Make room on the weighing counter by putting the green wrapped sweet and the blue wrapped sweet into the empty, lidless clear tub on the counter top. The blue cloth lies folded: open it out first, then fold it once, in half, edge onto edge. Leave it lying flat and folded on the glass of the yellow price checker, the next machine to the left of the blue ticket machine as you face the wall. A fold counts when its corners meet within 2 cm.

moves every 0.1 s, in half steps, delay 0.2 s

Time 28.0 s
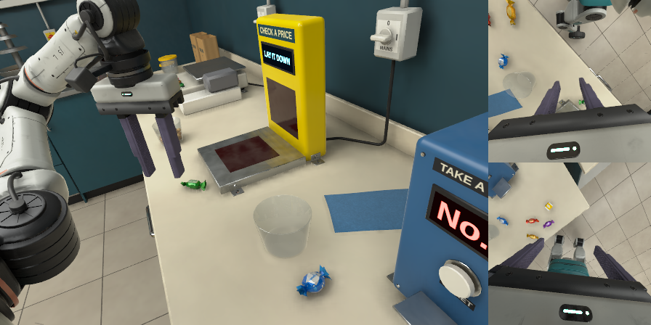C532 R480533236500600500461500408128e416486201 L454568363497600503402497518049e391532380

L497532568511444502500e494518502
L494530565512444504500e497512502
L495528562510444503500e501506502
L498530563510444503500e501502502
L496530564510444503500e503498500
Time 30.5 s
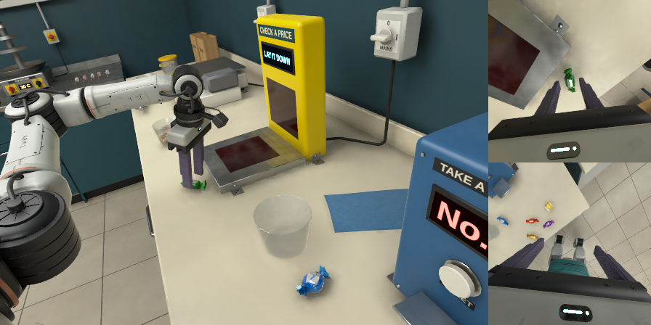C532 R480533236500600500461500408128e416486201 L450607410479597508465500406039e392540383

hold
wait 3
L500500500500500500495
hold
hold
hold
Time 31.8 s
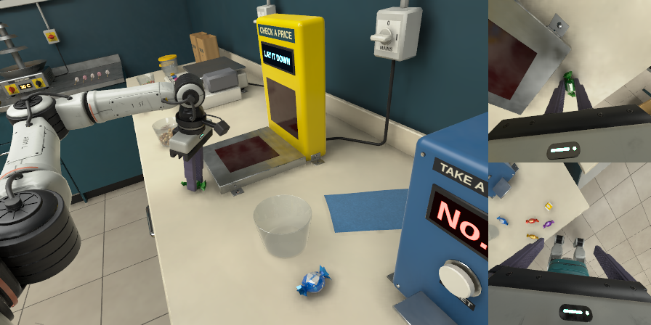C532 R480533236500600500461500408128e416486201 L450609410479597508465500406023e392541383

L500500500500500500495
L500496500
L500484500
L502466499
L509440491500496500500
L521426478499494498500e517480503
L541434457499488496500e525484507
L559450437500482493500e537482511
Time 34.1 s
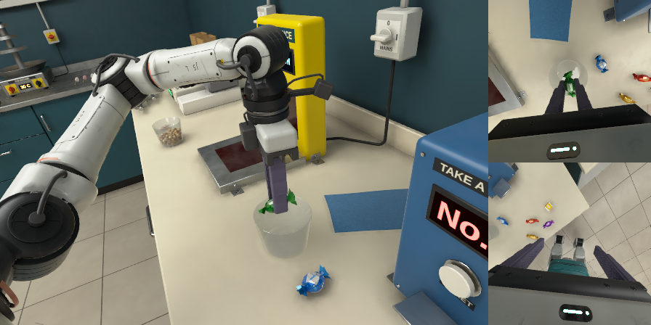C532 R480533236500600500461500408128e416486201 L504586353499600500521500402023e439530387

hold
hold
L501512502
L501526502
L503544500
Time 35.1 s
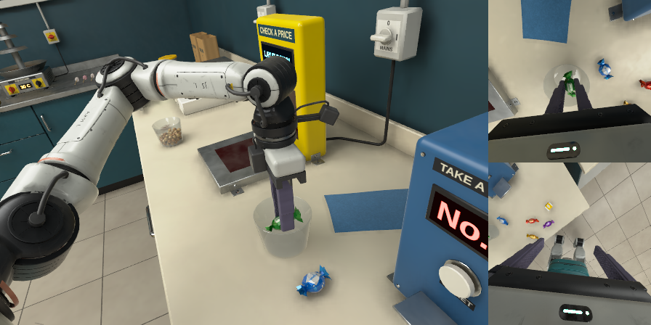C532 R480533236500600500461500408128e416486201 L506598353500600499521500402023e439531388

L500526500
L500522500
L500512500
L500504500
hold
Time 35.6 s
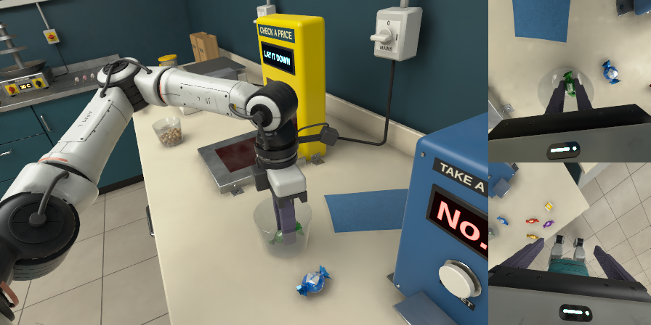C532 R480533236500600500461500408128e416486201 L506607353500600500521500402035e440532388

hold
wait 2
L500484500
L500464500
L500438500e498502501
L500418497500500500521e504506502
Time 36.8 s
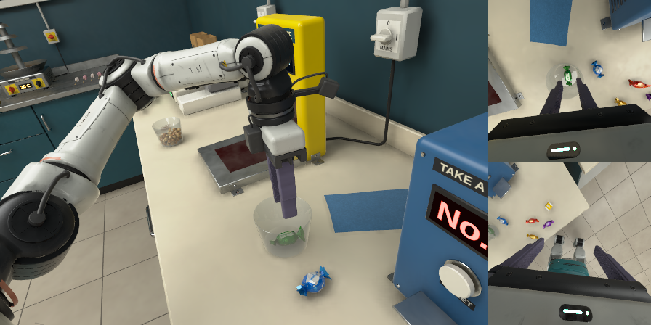C532 R480533236500600500461500408128e416486201 L507584350503600501525500403038e442531387

L531542419508460480500
L525552434506468484500
L515542455502480489500
L508524477498490494500
L503510490
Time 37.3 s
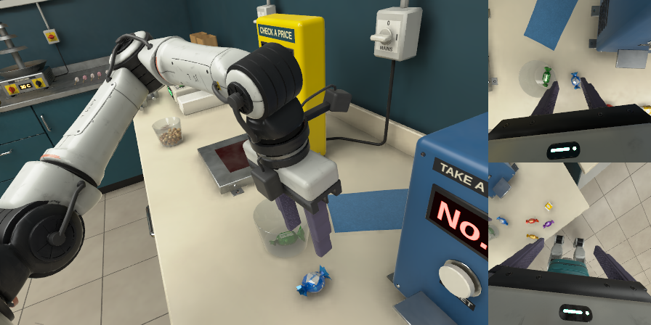C532 R480533236500600500461500408128e416486201 L514587331516598513556502417056e454520379

L500502497499500498500
hold
hold
L500512500
L498526501
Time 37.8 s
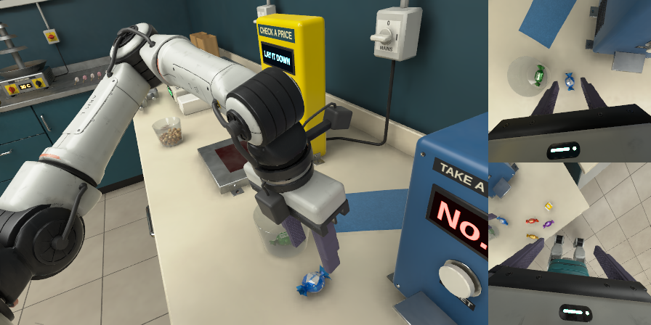C532 R480533236500600500461500408128e416486201 L515590327518597514559500420056e456518377

L500542503
L501554502
L500556500
L498548501500500500481
L498538501
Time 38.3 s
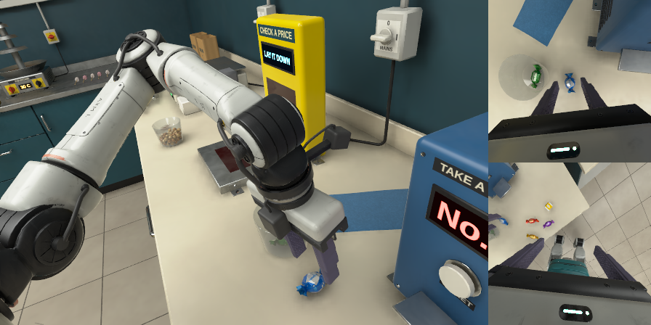C532 R480533236500600500461500408128e416486201 L515599328518597513559500420056e458522378

L500532500
L500522500
hold
hold
hold
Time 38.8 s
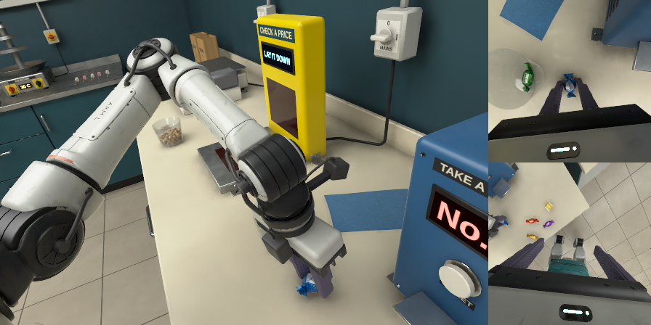C532 R480533236500600500461500408128e416486201 L515609328518597513559500420037e460525378

L500500500
hold
hold
L500500500500500500495
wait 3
L500500500500500500495
hold
L500500500500500500495
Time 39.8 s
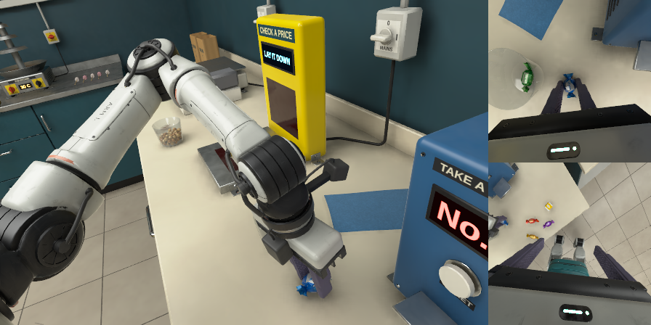C532 R480533236500600500461500408128e416486201 L515609328518597513559500420030e460525378

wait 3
L500496500
L500482500
L502464499
L502436499
L498416504
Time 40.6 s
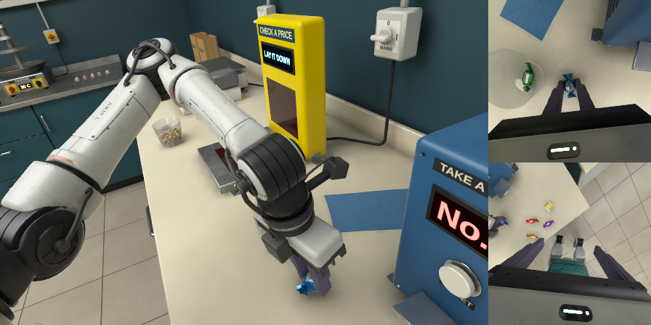C532 R480533236500600500461500408128e416486201 L515608328518597513559500420029e460524378

L493408515500506503500
L490420531497512507500
L483456556496522512500e460532530
L474490574494530516500e446526531
L469504585494536519500e432498518
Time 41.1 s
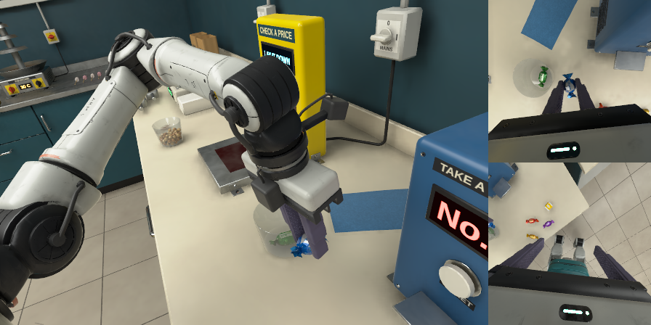C532 R480533236500600500461500408128e416486201 L514587331517598511556500417029e453521380

L468506593492538520500e435492511
L471506581494532516500
L481506557498522511500
L489504530500512507500
L495502511
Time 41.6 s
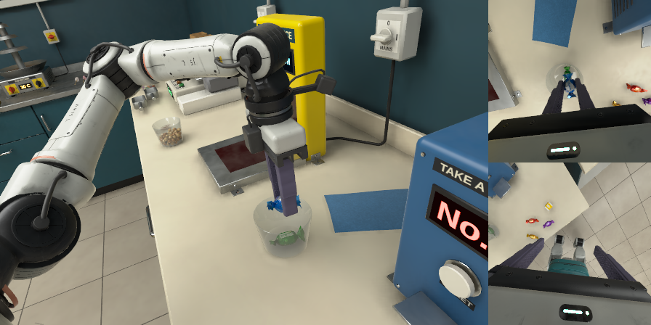C532 R480533236500600500461500408128e416486201 L506586353503600500527499404029e437524386

L500500503
hold
hold
L502510499
L502526499
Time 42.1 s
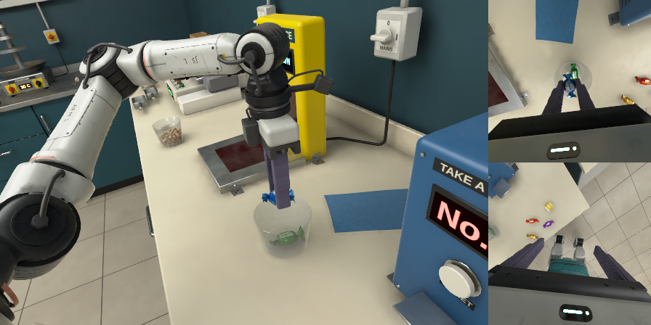C532 R480533236500600500461500408128e416486201 L505586357500600500522500402029e436524386

L500542500
L500552500
L500550500
L500544500500500500512
L500536500
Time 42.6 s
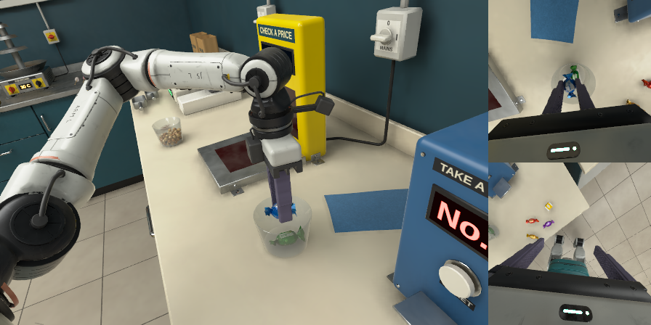C532 R480533236500600500461500408128e416486201 L505597357500600500522500402029e436526386

L500530500
L500520500
L500508500
hold
hold
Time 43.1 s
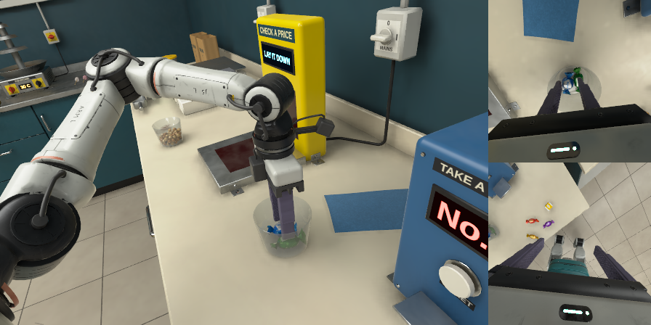C532 R480533236500600500461500408128e416486201 L505604357500600500522500402041e437527387

L500486500
L500468500
L500444500
L501428502500502500519
L513426505
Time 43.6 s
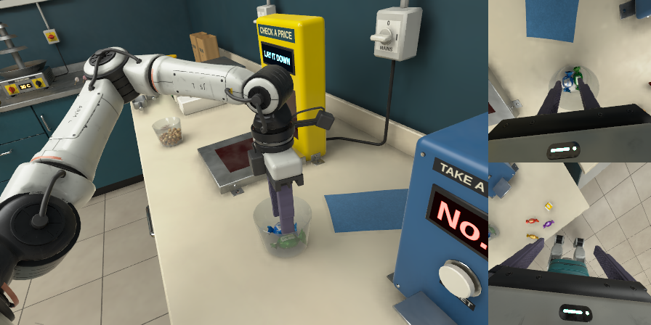C532 R480533236500600500461500408128e416486201 L505599357500600500522500402041e436526386

L532438507500504500500
L564474514500510497500
L590508520501516494500
L591524522501516494500e574552497
L580524520499512496500e561546494
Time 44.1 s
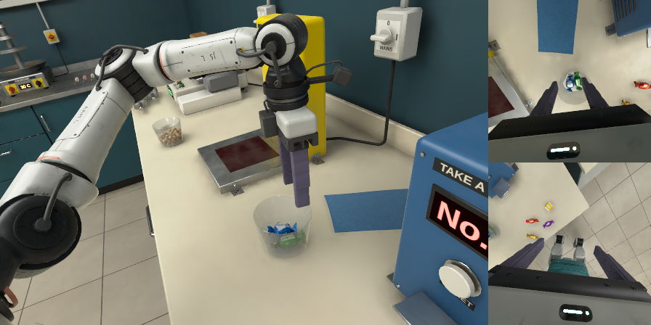C532 R480533236500600500461500408128e416486201 L515585359502600500516500401060e442527385

L573520520499510496500e553518485
L573520520502512496500e545478473
L576520518504512495500e544452462
L580520517503512493500e548452454
L587520520500514493500e559470449
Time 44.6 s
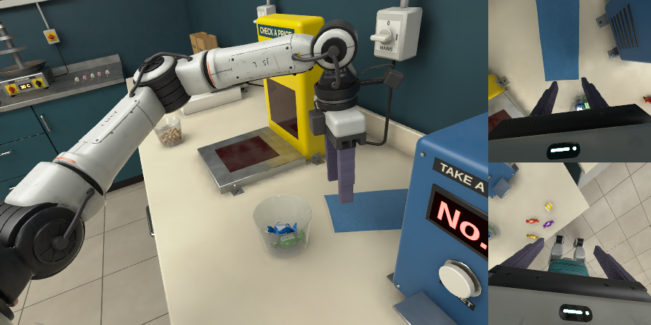C532 R480533236500600500461500408128e416486201 L536591364504600500504500400060e459532382

L584520519500514493500
L564516514501510494500
L539510510501506494500
L518504505
hold
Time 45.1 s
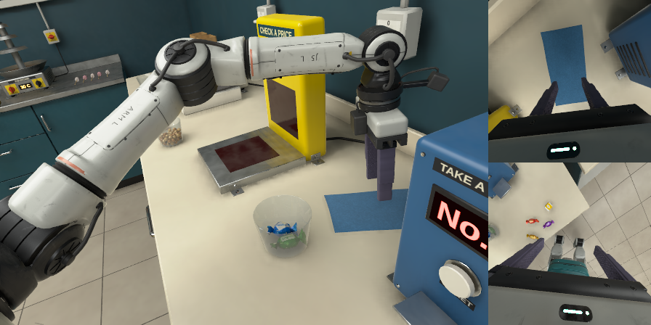C532 R480533236500600500461500408128e416486201 L555595368507600499494500400060e474525368

hold
hold
L498514501
L500530503
L500546503
L500554503
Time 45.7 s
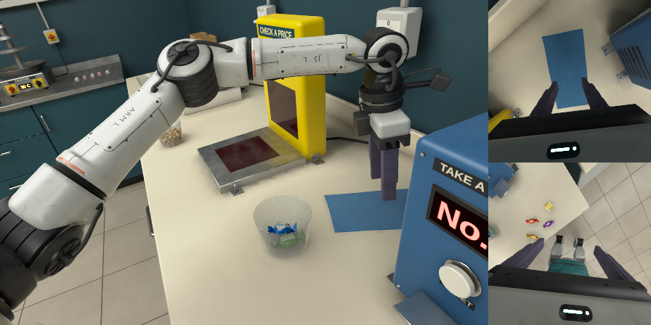C532 R480533236500600500461500408128e416486201 L556598369509600499493500400060e475527368

L500546503
L500532503
L500520500
L500516503
L496510515500494500500
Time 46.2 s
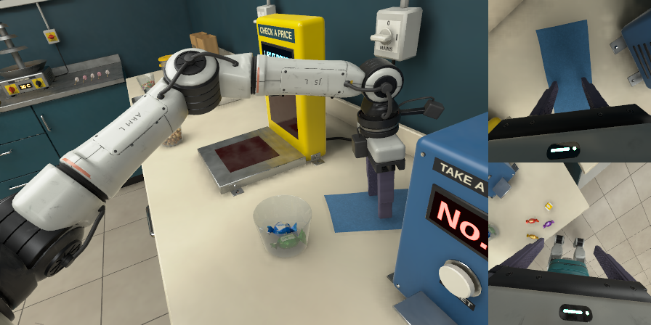C532 R480533236500600500461500408128e416486201 L556608369509600499493500400060e476530369

L490504531500486500500
L484506548500478500500
L482504559498472501500
L480504563498470501500
L480506563500472500500
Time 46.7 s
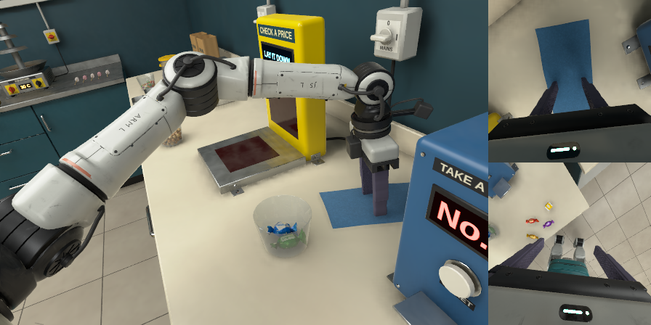C532 R480533236500600500461500408128e416486201 L555610375510600501502500400060e474531371

L480506563501472502500
L482504561500472503500
L483506553498474501500
L487502541500480500500
L493492525
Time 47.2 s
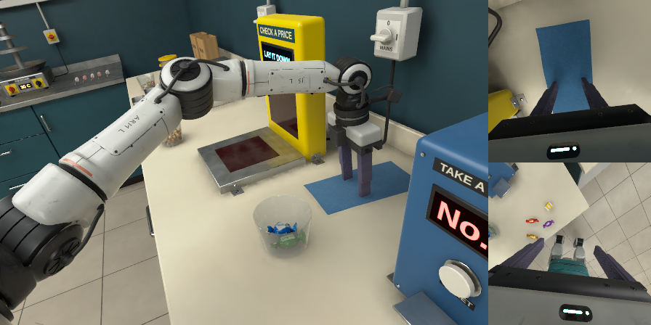C532 R480533236500600500461500408128e416486201 L550610392508600502528500404060e471534374

L495478511500496500486
L486462505500498503500
L471456508498500504500e479496512
L450472516497500507500
L432494521495500511500
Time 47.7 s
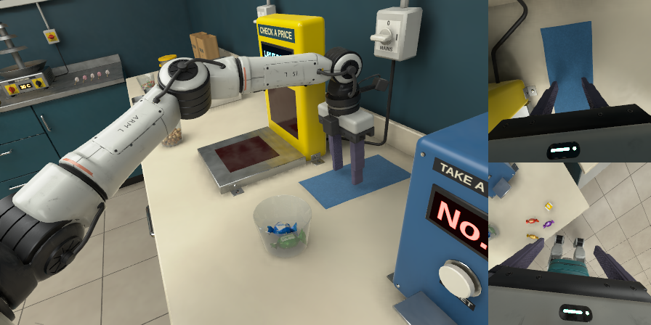C532 R480533236500600500461500408128e416486201 L546604398507600503538500407060e468533377

L438502516495500511500e464506522
L456502511497500507500e475494513
L477500506
L491502501500500503500
hold
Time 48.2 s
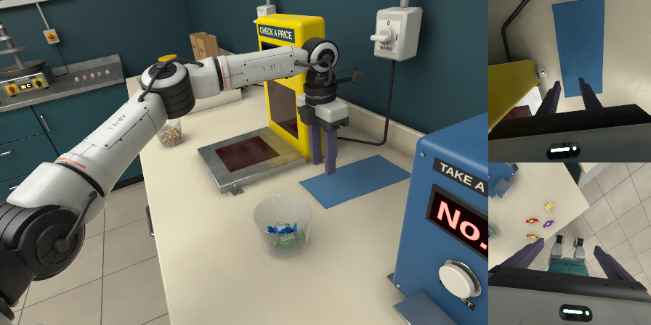C532 R480533236500600500461500408128e416486201 L533602402501600500537499407046e459535382

L500500500
hold
L500502500
L499512498
L500524497500502500500
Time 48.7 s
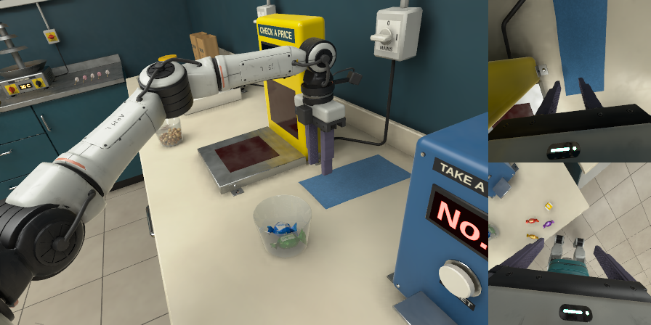C532 R480533236500600500461500408128e416486201 L532602402500600499537499407046e460535382

L500530497
L500532497
L499526498
L500518500
L500510500
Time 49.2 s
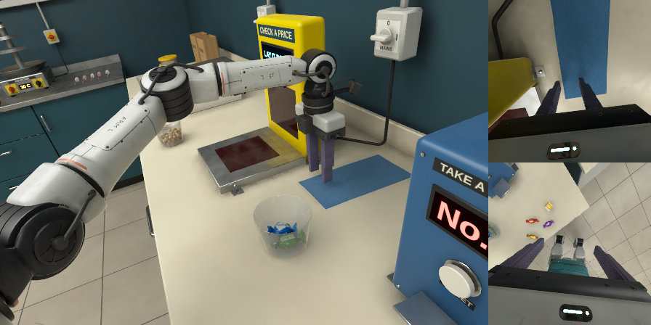C532 R480533236500600500461500408128e416486201 L532609401500600499536499407046e459538383

hold
hold
hold
L500506500500500500491
L500508500500500500481
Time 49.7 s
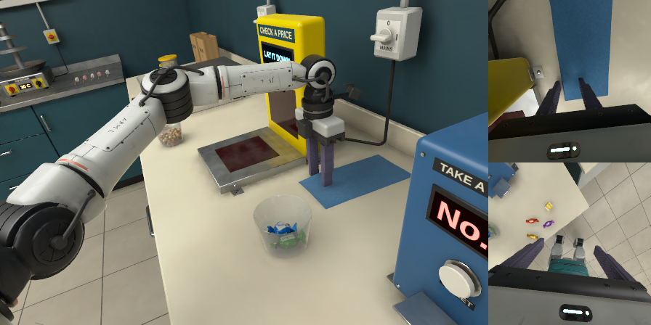C532 R480533236500600500461500408128e416486201 L532610401501600499537499407046e459538383

L502508496
L503508490501500502472
L503508490
L503508493501500502490
L503508490
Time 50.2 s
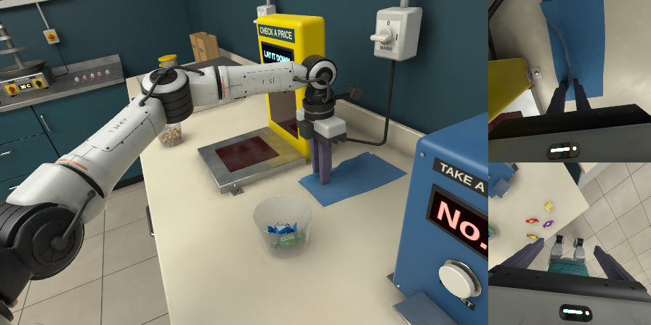C532 R480533235500600500461500408128e416486201 L533610400501600499537499407018e459538383

L502508489500500500495
L504508488500500500495
L505508489
L505508489
L505508489
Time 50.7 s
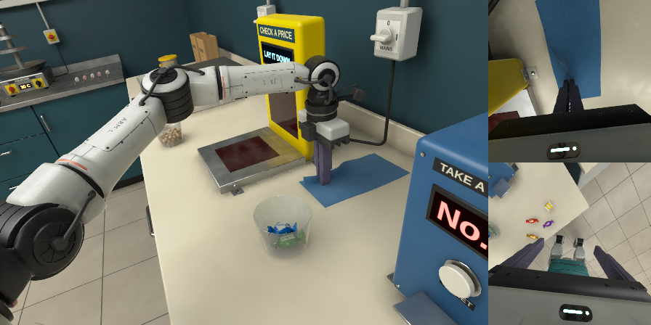C532 R480533236500600500461500408128e416486201 L534610398501600500537500407003e460538383

L501508492
hold
hold
hold
L502494496498504501500
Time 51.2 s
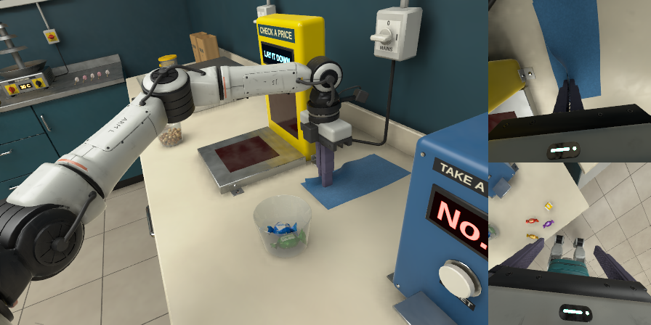C532 R480533236500600500461500408128e416486201 L534610396501600500537500407003e460538383

L503474490498510501500
L506444484500520500500
L510420473503528500500
L518416453503538500500
L526428433500544500500
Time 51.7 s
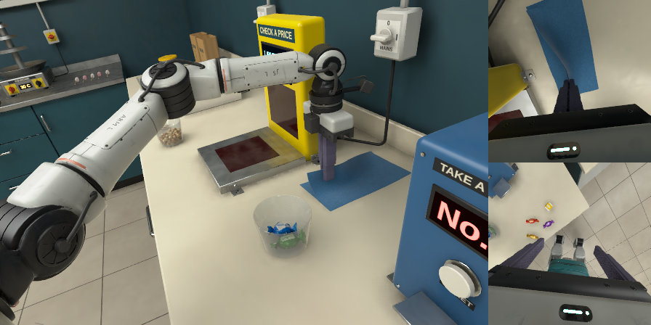C532 R480533236500600500461500408128e416486201 L536599393500600500523500403002e461533380

L532450417498538501500
L536472409500526500500
L538494405500512500500
L538512405499500498500
L534538413497484500500
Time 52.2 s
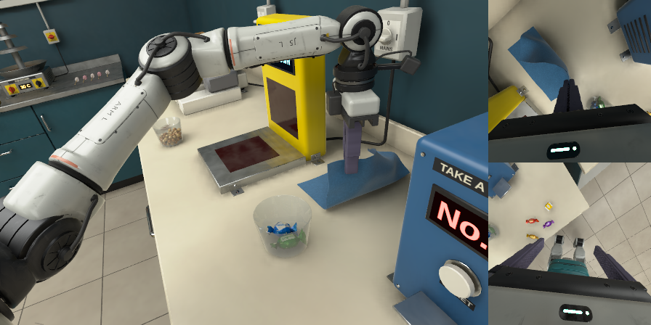C532 R480533236500600500461500408128e416486201 L543588373500600501495501400002e467523373

L529558426497468500500
L522570448499456498500
L514568471499450498500
L506552488499460498500
L502532496499474498532
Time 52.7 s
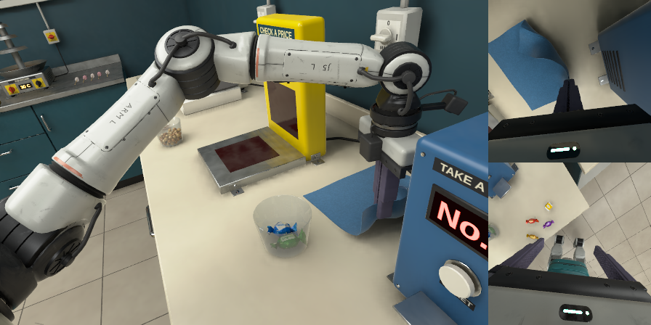C532 R480533236500600500461500408128e416486201 L551603352499600500525501403002e478522362

L500514500499486498500
L500506500
hold
hold
hold
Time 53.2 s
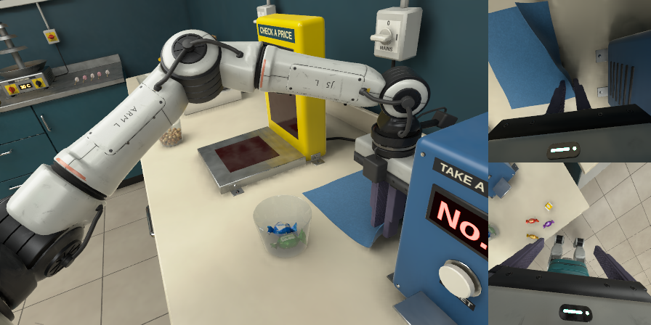C532 R480533236500600500461500408128e416486201 L551607352500600500537500407031e479522362

hold
hold
hold
L500486500
L500470500
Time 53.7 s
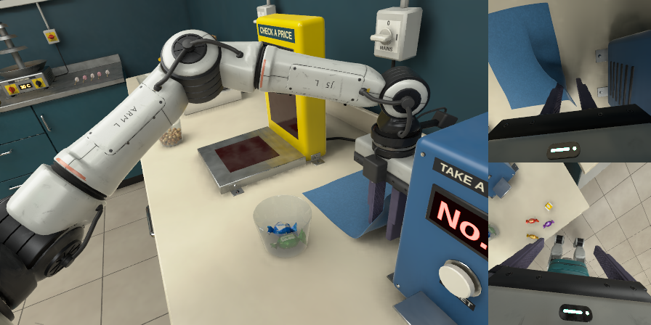C532 R480533236500600500461500408128e416486201 L551607352500600500536500407034e479522362

L500448500
L500438500500500500516
L500462497
L503496493501500502500
L502508496
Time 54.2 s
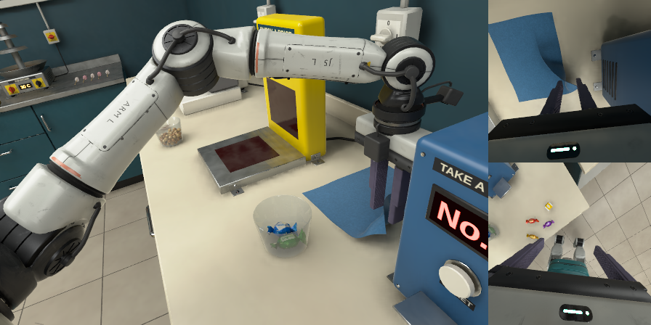C532 R480533236500600500461500408128e416486201 L551596351500600500536500407044e477519361

hold
L500502500
hold
hold
hold
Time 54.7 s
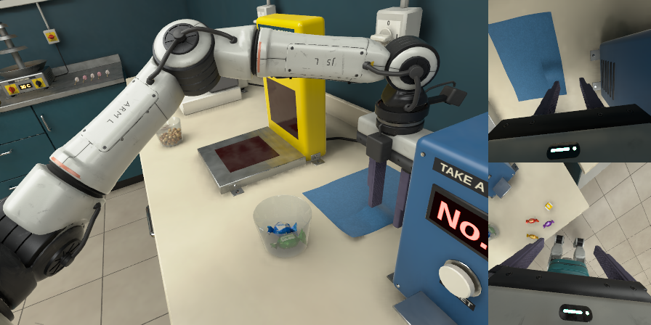C532 R480533236500600500461500408128e416486201 L552597351500600500536500407050e478519360

hold
L499502513500500500460
L501506529500500500460
L503512554499500498460
L506516574
L506518589497498500479
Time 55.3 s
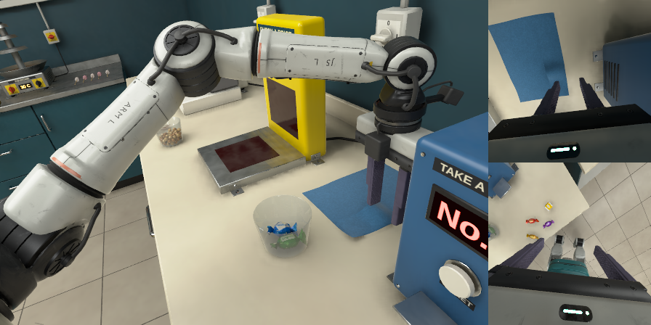C532 R480533236500600500461500408128e416486201 L552597354500600500536500407049e478520361

L507522590
L506530574
L506536550
L503536525
L500532507
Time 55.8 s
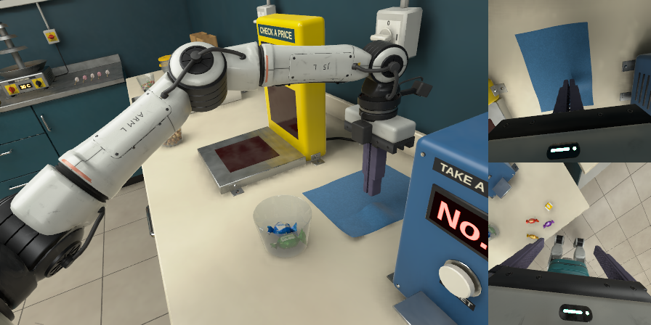C532 R480533236500600500461500408128e416486201 L554604377500600498537498407003e480529364

L500524500499500498500
L500518500499500498518
L500510500
hold
hold
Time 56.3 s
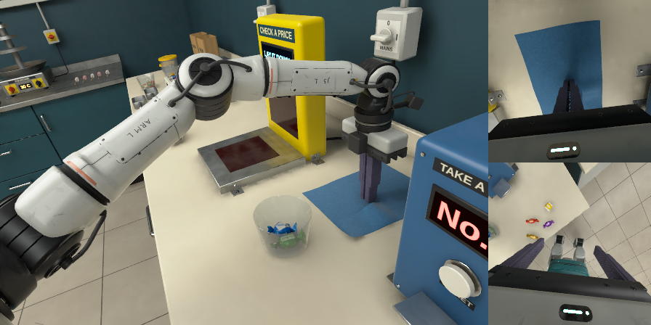C532 R480533236500600500461500408128e416486201 L554611379501600498537498407003e480531365

hold
hold
L500506500500500500518
L503506493
L505508487501500502518
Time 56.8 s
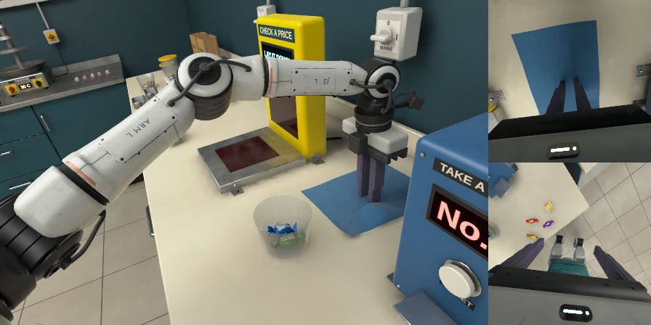C532 R480533236500600500461500408128e416486201 L554611378501600498537498407021e480531365

L508506480
L507506483498500501518
L508506480497500500500
L506506481499500498518
L507506478497500500500
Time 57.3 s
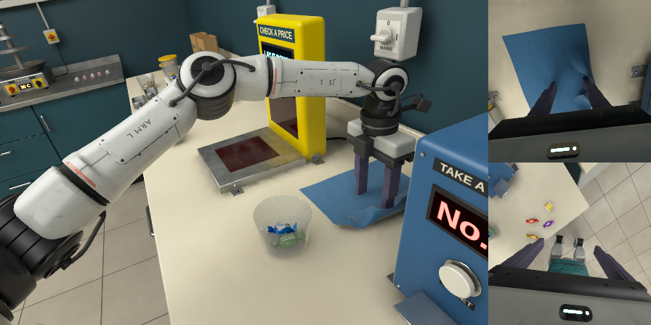C532 R480533236500600500461500408128e416486201 L556611375500600499537499407075e482531363

L506506481498500501518
L510506479
L508506480497500500518
L508506480
L506506481
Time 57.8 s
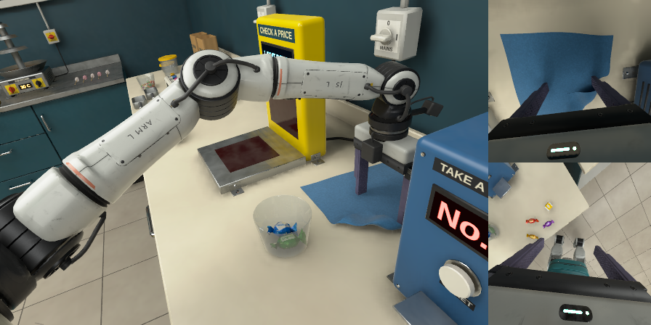C532 R480533236500600500461500408128e416486201 L557611370500600499537499407110e484530361

L508506480
L508506480
L505506487
L503506493
hold
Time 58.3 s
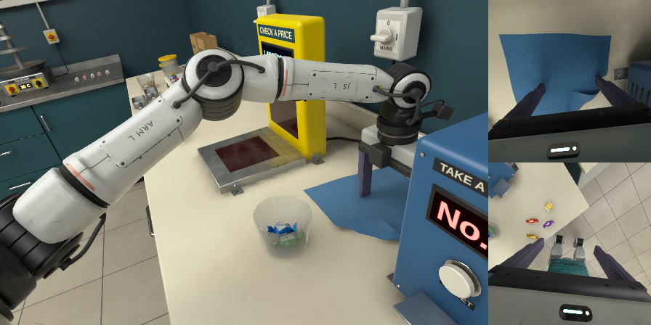C532 R480533236500600500461500408128e416486201 L559610365501600499537499407128e486529358

hold
L500506507500494500500
L498506518500490500500
L496506532500486500500
L495508542500482500500
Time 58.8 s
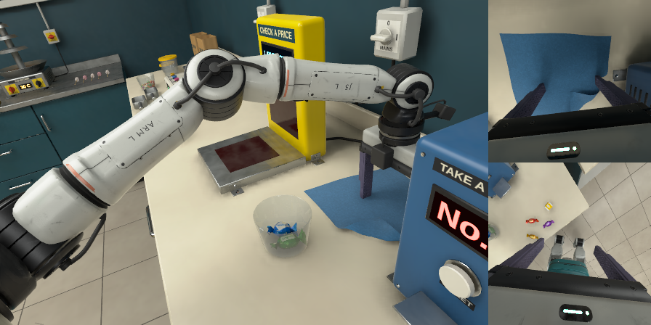C532 R480533236500600500461500408128e416486201 L560610366501600499540499408128e486530358

L497508544498480501500
L495508542500480503500
L496508537500484500500
L496504529500488500500
L497494519
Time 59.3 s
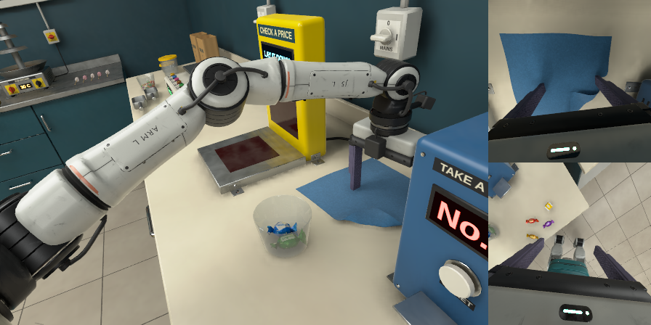C532 R480533235500600500461500408128e416486201 L559610376501600499554499416127e486533359

L499480506
L500466500500512500500
L500460497500526500460
L501470494500540500460
L500482493500548500460
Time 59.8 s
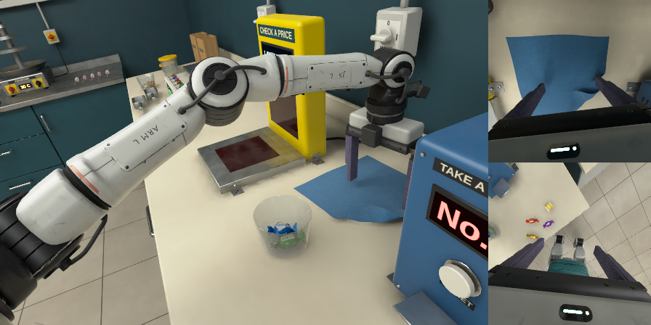C532 R480533236500600500461500408128e416486201 L558605378500600499551499414128e486532359

L500490493502552499500
L498492494502554499460
L499494496500554500460
L499494496501552502460
L501496494501552502460e500508503
